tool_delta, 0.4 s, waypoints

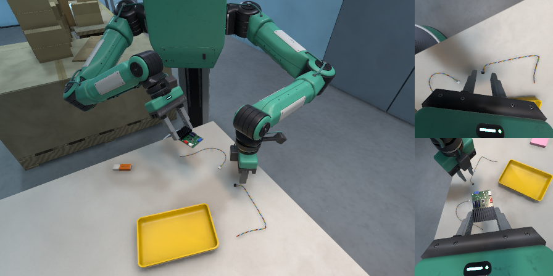R -77 442 523, 43 84 -34, -61 0 -79, 50. L 108 558 451, -1 100 1, -3 1 -100, 33. Camera 617, 0 67 74, 100 0 0

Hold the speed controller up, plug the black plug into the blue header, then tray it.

R500500500500500500490 L501500506499501498500
